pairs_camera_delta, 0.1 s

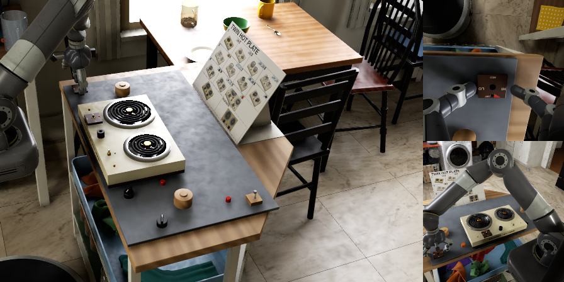R -504 -212 2169, -10 77 63, -38 -62 69, 61, tips 0 -43 168, 30 125 157, 0 41 170, -30 125 157. Base. Camera 2050, 8 -80 -59

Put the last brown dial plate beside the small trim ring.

position x=+0 y=+3 z=+3 rotation rx=+0.1 ry=+0.0 rz=+0.0 thumb thumb_x=+0 thumb_y=+0 thumb_z=+0 index index_x=+0 index_y=-1 index_z=+0 middle middle_x=+0 middle_y=+0 middle_z=+0 ring ring_x=+0 ring_y=+0 ring_z=+0
